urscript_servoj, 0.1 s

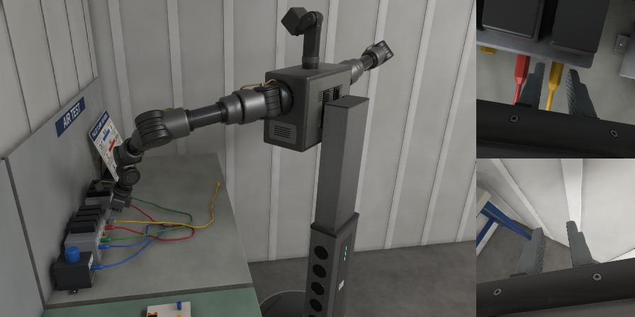R joints 37 110 -76 135 0 -28 97, 392 -531 1168, 76 -5 -64, -7 -100 0, 28. L joints 79 66 -116 80 -43 -20 153, 502 637 958, 26 30 -92, 75 -66 -1, 28. Torso joints 927. Base. Camera -650 1263 1710, 59 -71 -38, -77 -64 0
servoj([0.6373, 1.9211, -1.3282, 2.3572, 0.0004, -0.4963, 1.6975]) # right
rq_move(190) # right
servoj([1.3719, 1.1458, -2.0204, 1.3912, -0.7582, -0.3434, 2.6645]) # left
rq_move(190) # left
set_torso([0.927])
set_base([0.000, 0.000, 0.0000])

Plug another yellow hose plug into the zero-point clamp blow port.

servoj([0.6375, 1.9217, -1.3304, 2.3568, 0.0029, -0.4952, 1.6959]) # right
servoj([1.4016, 1.1649, -2.0076, 1.4598, -0.8091, -0.3787, 2.6966]) # left
set_base([0.000, 0.000, -0.0002])
